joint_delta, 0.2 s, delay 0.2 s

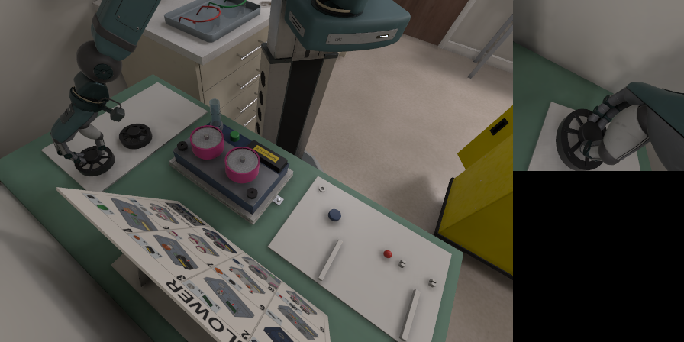R joints 76 66 70 7 0, 248 -687 68, 0 0 -100, 25 -97 0, 27, tips 15 24 124, 24 66 126, 7 66 125. Torso joints 738. Base. Camera 716 -421 563, -54 20 -81, 26 96 6

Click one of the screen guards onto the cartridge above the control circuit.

R489371594538503485t502517496i499492498m500492497 B500500500
